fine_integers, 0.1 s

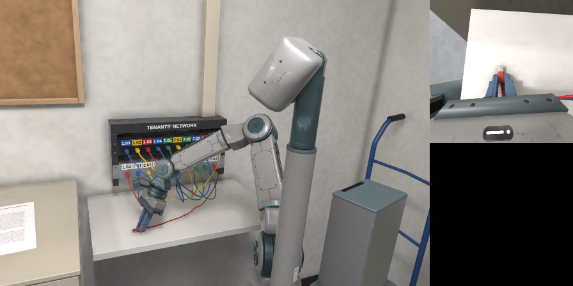R 539 158 15, 5 43 -90, 99 -10 0, 13. Base. Camera -416 627 660, 74 -61 -30, -62 -78 5
53935,15830,1517,-20797,-18807,-4767,1276,0,0,0

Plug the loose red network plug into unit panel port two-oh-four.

53909,15702,2509,-20940,-18796,-4783,0,5,0,-1
